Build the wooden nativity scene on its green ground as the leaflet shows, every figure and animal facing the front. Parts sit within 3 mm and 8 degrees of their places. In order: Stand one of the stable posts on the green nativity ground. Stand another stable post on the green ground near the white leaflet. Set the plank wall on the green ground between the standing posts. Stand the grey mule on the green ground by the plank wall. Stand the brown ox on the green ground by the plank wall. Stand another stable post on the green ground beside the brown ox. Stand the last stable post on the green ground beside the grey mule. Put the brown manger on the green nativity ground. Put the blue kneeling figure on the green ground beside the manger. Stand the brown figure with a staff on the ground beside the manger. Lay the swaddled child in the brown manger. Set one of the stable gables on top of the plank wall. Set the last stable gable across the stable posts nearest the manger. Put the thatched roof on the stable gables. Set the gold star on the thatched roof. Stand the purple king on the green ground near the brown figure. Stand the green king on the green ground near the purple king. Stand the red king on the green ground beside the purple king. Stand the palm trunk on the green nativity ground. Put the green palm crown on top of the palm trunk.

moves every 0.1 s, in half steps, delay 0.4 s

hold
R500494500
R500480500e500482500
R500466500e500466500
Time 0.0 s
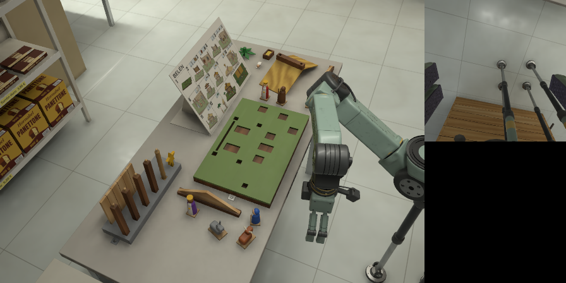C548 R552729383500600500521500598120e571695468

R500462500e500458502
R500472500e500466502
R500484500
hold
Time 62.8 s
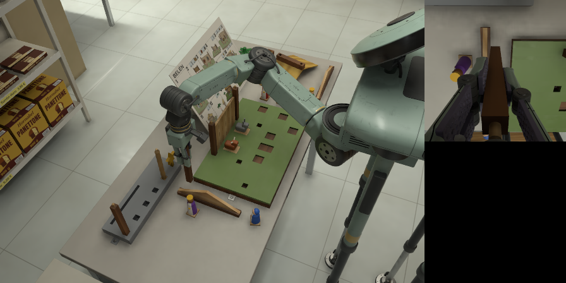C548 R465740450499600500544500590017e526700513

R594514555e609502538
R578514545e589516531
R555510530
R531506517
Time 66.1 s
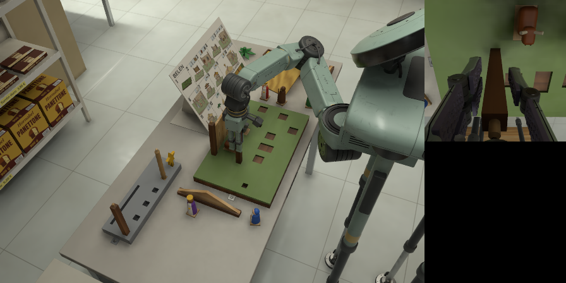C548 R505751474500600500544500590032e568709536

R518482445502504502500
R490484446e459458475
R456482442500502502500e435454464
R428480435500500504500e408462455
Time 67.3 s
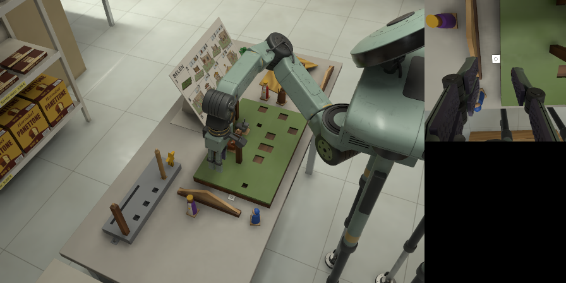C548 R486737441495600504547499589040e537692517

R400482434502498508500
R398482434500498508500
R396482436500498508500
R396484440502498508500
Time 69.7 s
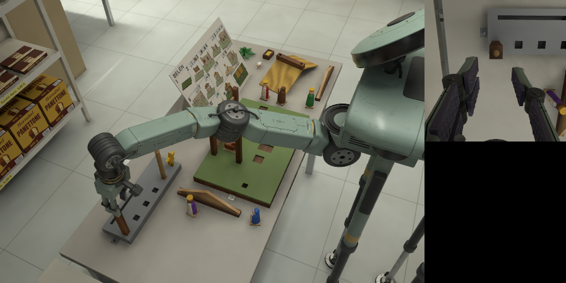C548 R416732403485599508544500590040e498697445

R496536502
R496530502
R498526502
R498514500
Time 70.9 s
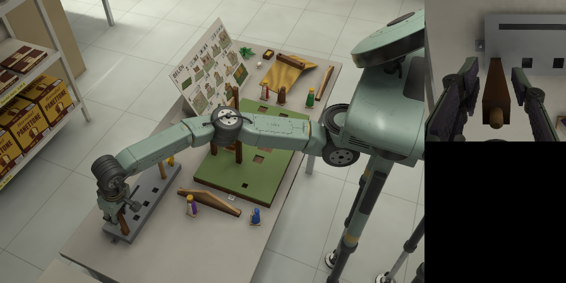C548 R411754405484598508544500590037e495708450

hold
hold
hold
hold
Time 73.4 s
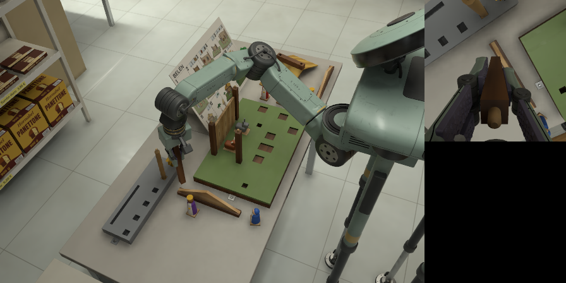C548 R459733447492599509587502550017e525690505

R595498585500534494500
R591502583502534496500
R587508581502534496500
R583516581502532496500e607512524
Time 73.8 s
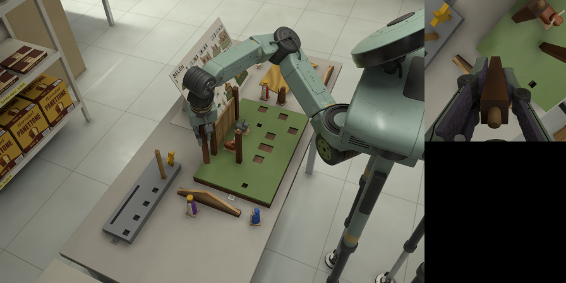C548 R479730464496599510597501526017e546687519

R583522587504534496500
R579530589504534496500
R577536593504534498500
R569540594506534500500
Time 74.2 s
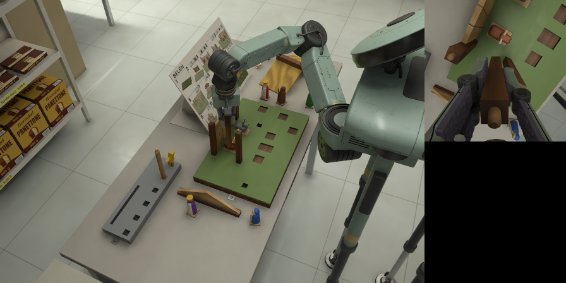C548 R499730482501599511600499501017e569689528

R561540590506532500500
R545534576506526500500
R530526555504520500500
R515516531
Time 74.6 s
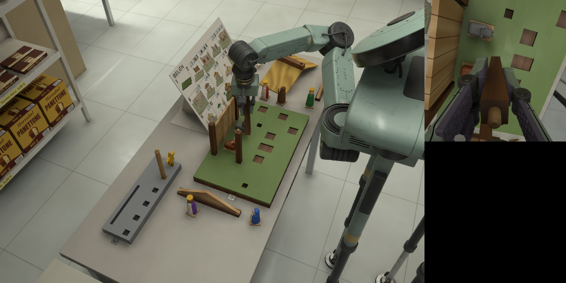C548 R516737501506599513597497476017e592695531

R504506512502504500500
hold
hold
hold
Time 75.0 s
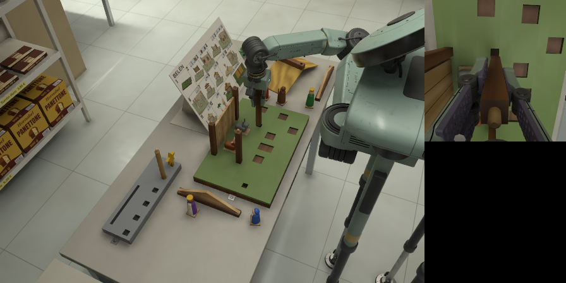C548 R526743516508599514591499459017e607701531

R500506500502498502500
R500514500
R500518500500500502500
R500520500
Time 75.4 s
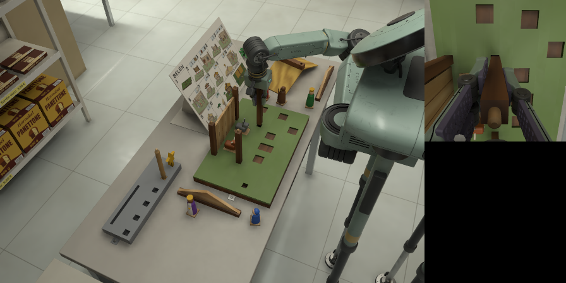C548 R527745518509598515590499456017e608701530

R500520500
R500520500
R500520500e506494496
R500518500e508486492
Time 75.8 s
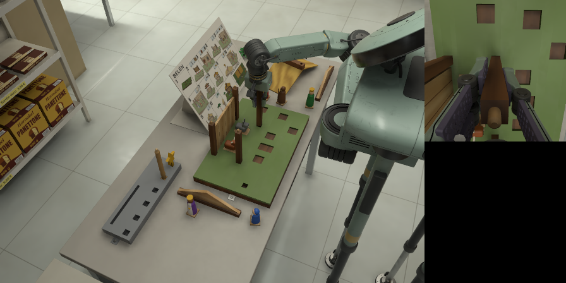C548 R527747518507598516590500456017e609703531

R500510500e506488494
Re502496498
hold
hold
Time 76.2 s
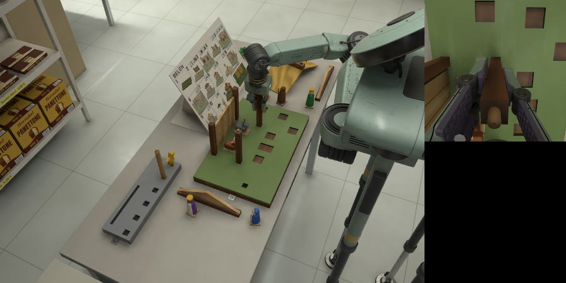C548 R527752519507598516590500456017e609704531

R500504500500500500515
hold
R500502500
hold
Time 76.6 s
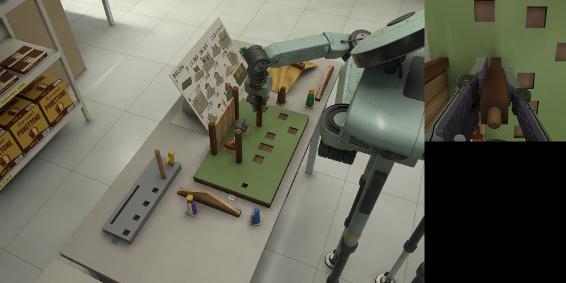C548 R527753519507598516590500456017e610702530

hold
hold
hold
hold
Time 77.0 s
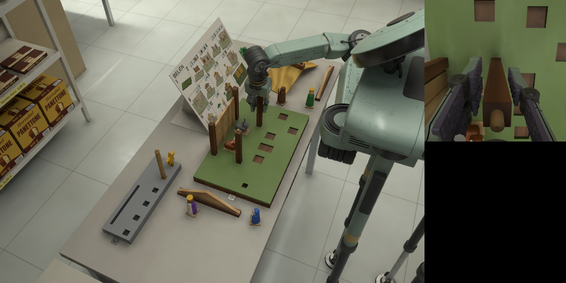C548 R527753518507598516590500456032e610702530

R500478498
R500454496
R500438498
R500434500
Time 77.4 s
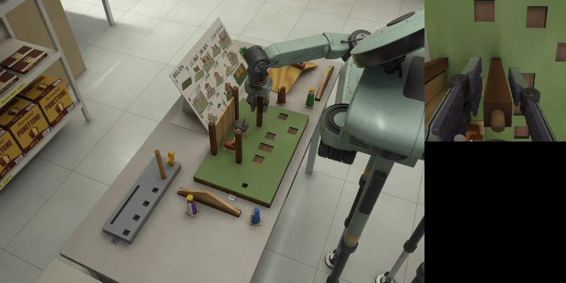C548 R527753518507598516590500456032e610702530

R500434506500500502500
R502432512500500502524
R503438522500502502500
R501450530500502502500
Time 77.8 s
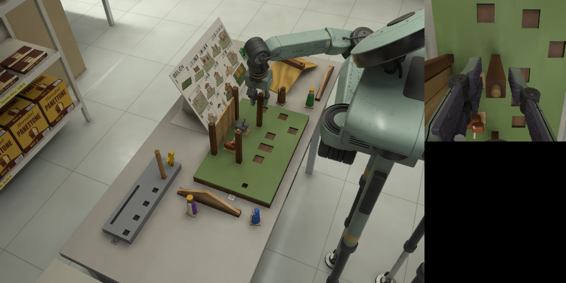C548 R527743518507598516590501456032e610698529

R496472542500502504500
R490496554
R480526569498502502500
R475548581498504502500
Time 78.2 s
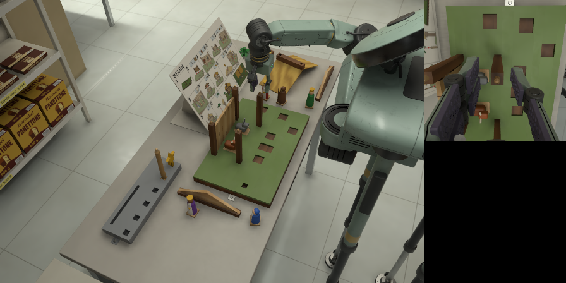C548 R527730521506599516590502456038e610694526

R475562589498506502500
R477568589496504502500e485536519
R477572585494504502500e484516511
R479572581496504500500e482512509
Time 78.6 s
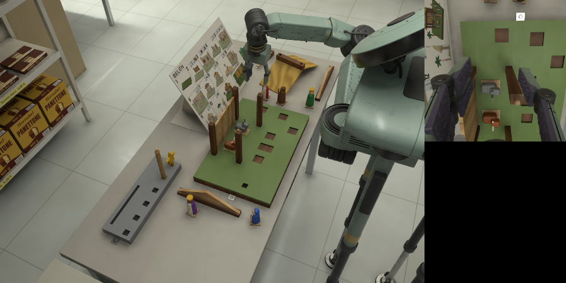C548 R524730534504599514589503454056e609696528

R482560567496504500500e480518511
R488544548
R493524524
hold
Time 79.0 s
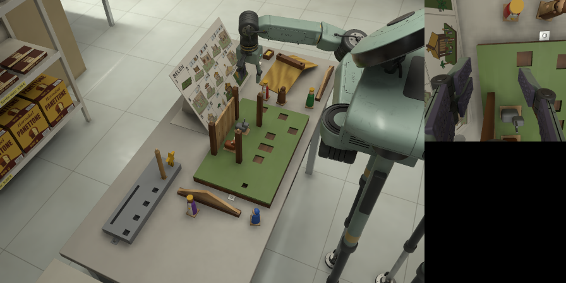C548 R520745553504599510587502451056e605702532

hold
R500498500500500500500
hold
hold
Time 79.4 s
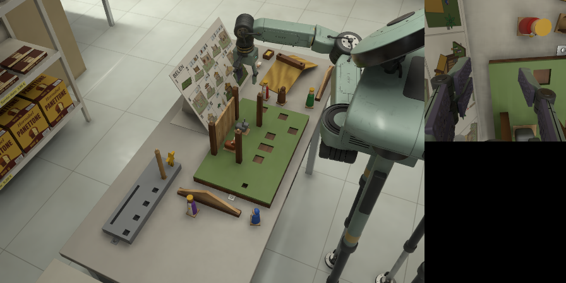C548 R517753561504600508586501450056e601706534

hold
B498496500
B496490500
B493483500
B491478500
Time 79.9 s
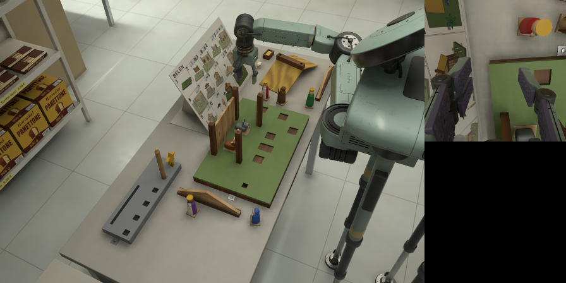C548 R517753561504600508586501450056e601706534

B489472501
B487466501
B485462500
B484461500
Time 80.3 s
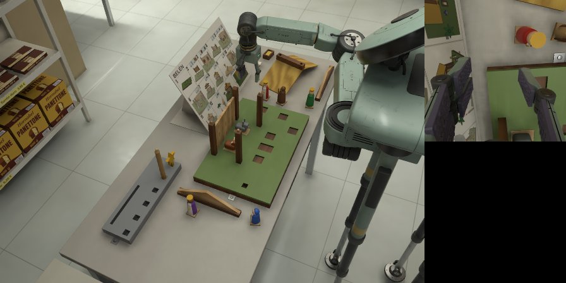C548 R521753565504600508586501450056e604706536

B484460500
B485460501
B485461501
B485463500
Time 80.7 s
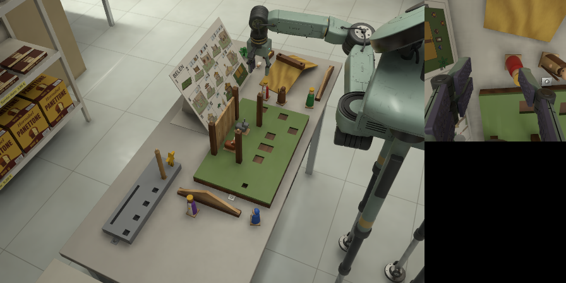C548 R533753576504600508586501450056e615706546

B486466500
B489470500
B491476500
B493482500
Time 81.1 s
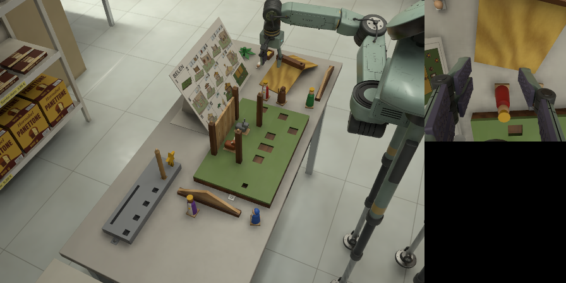C548 R546753588504600508587501450056e629706559

B495489500
R500500498
hold
hold
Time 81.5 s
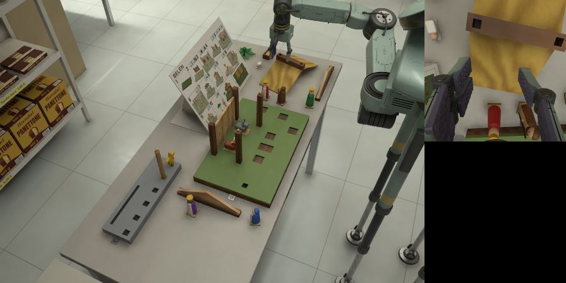C548 R556753597504600508587501450056e639706568

hold
hold
R497500522
R494500548498502500500
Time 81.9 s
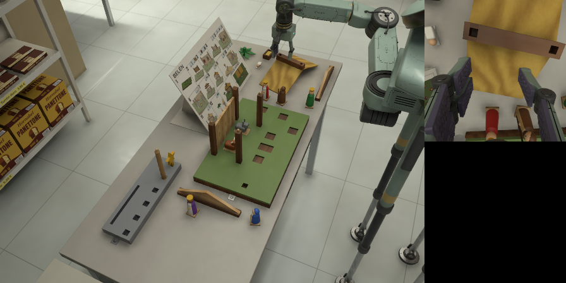C548 R558753597504600508587501450056e642706570

R489502576494504502500
R485506597494504502500
R482514605496504502500
R478524607496504502500
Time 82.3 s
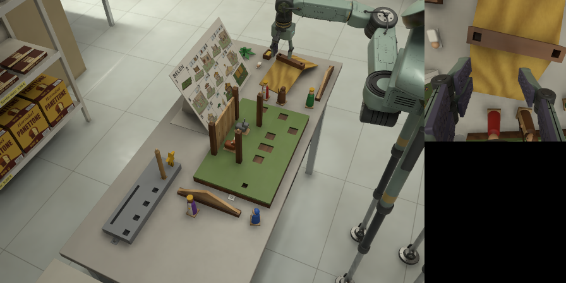C548 R557753601504600508586501450056e641706570

R475538597496506504500
R473550587498506504500
R475548571500506502500
R480538551500504502500
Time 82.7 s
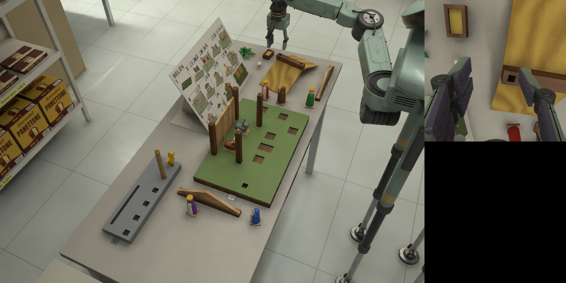C548 R554755621503600503585499447056e630709573

R489520526
hold
hold
hold
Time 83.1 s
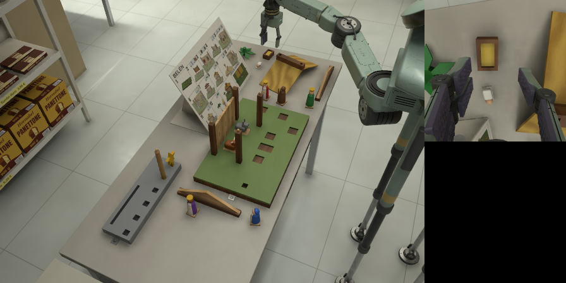C548 R549764638501600499582499443056e612715574

R498524498
R498546498
R500552498
R500544498500498500500
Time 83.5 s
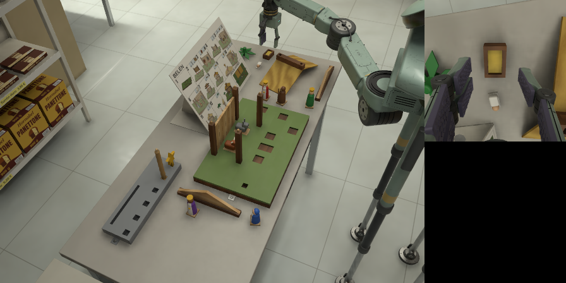C548 R548765640500600499582500443056e607717573

R500536498
R500528500
R500516500
hold
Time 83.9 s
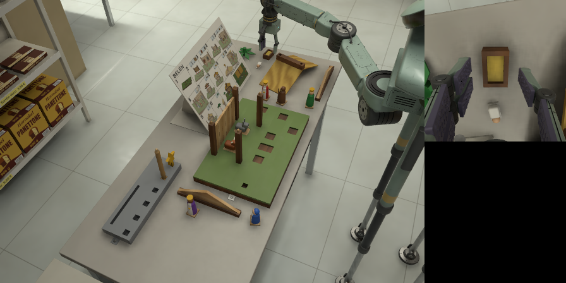C548 R548774640500600500582500443056e609720574

hold
R500500500500500500460
R500500500500500500460
R500500500500500500460
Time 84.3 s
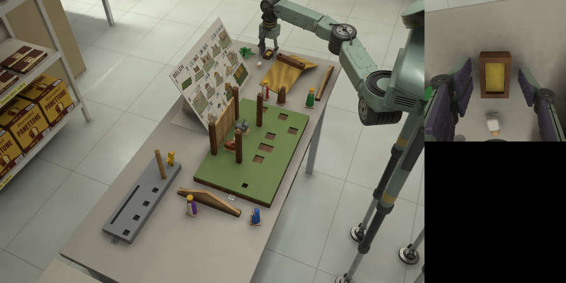C548 R548779639500600500583500444056e610723574

R500500500500500500460
R500500500500500500460
R500500500500500500465
hold
hold
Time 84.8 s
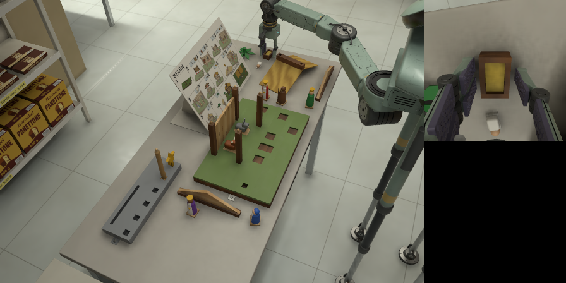C548 R548779639500600500583500444043e610723574

hold
hold
hold
hold
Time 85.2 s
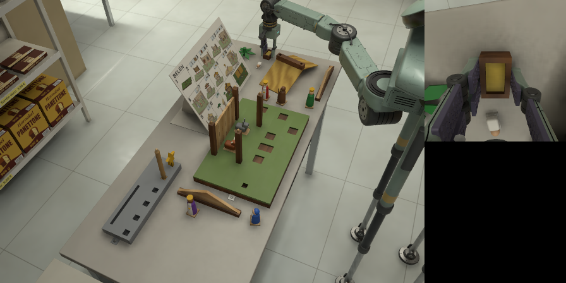C548 R548779639500600500583500444033e610723574

R500476498
R500450494500502500500
R497430474502506500500
R496424452500512500500
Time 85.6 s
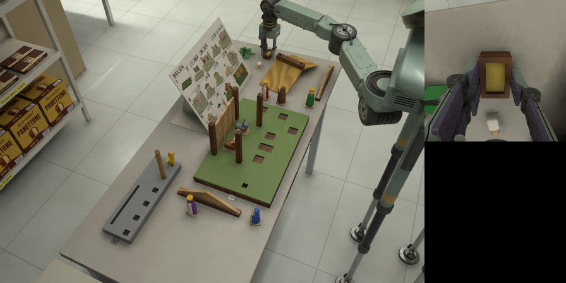C548 R548779639500600500583500444033e610723574

R495424424500520500500
R495432406498524500500
R494442394498526500500
R496454390498528500500
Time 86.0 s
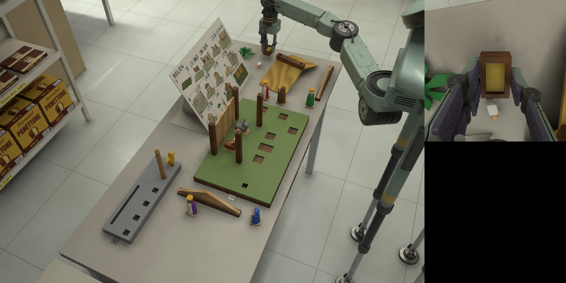C548 R548770637500600500582500442033e612719574

R496466386498530498500
R496472380498532500500
R496482378496532500500
R498490378496532500500
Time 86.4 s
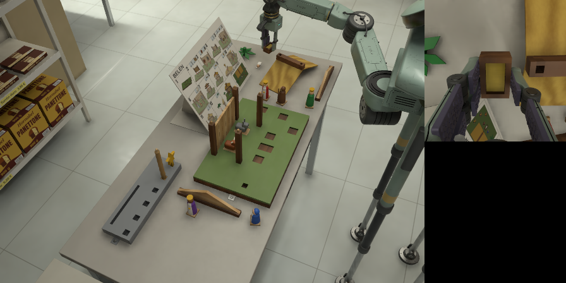C548 R546755618500600501571501430033e624710573

R498498376498532500500
R497504372498532500500
R497508374498532500500
R495510374498534502500
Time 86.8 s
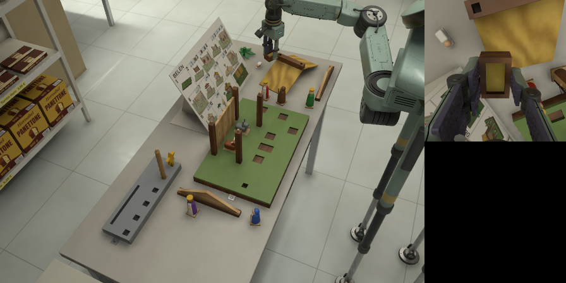C548 R546749593500600502553501415033e632704571

R494510376496534502500e484492499
R491514374496532500500e468508507
R489516374498532500500e456504506
R487520374498534500500e440512508
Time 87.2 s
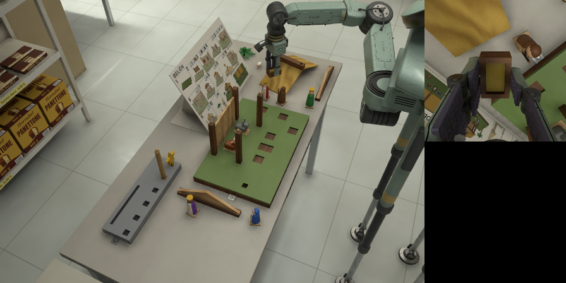C548 R545750566501600502532502405033e635699569

R484524379498534502500e430508505
R480530381498534502500e416510501
R474532385498534500500e404512495
R470536389498534500500e395510488
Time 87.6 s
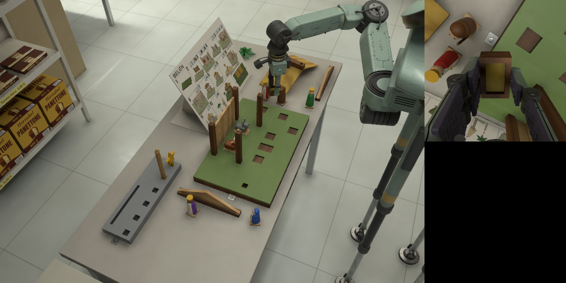C548 R544753539500600501508501400033e629698569

R466540391498534500500e387520482
R464540399498532502500e393518474
R467536419498528502500e413506469
R474526443498520502500e439500472
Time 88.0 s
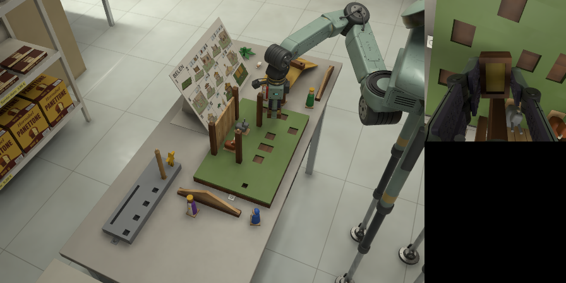C548 R540759514500600501483501401033e611700569

R485512469498512500500
hold
hold
R500500502
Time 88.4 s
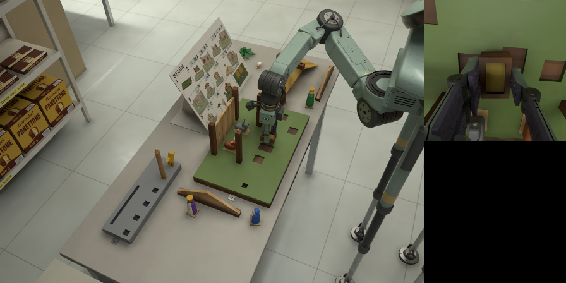C548 R533767493500600501461501408033e588702564

R500502502
R500508502
R500514500500498502500
R500518500
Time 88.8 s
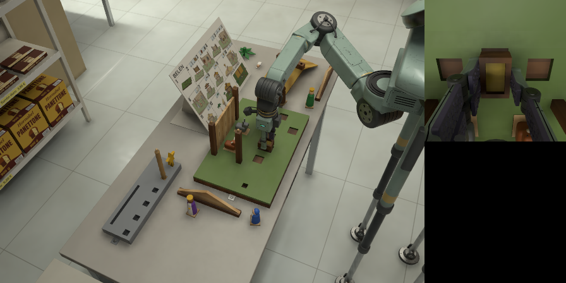C548 R531769489500600500456500410033e584702562

R502520500
R500516500
R500512500
R500506500
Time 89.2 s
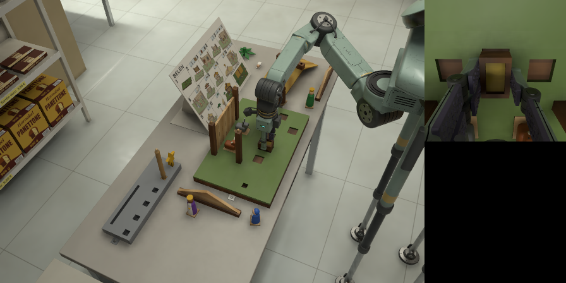C548 R531770489500600500456500410033e584702562

hold
hold
R500504500502500500515
hold
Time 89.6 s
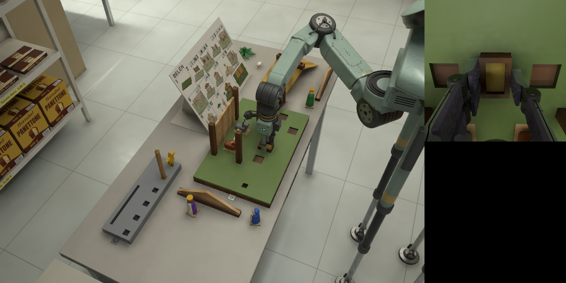C548 R531774489499600500457500410033e584704562

hold
hold
hold
hold
hold
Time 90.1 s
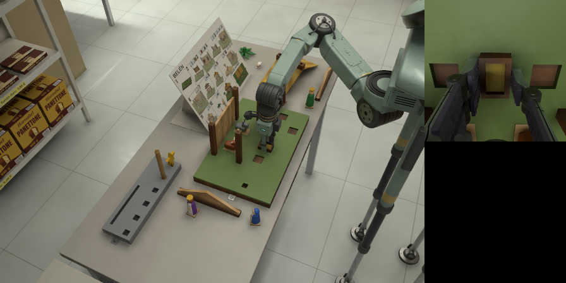C548 R531774489499600501457500410036e583704562

hold
R500484500
R500466494
R501456474
R500458450500500502500e465498481
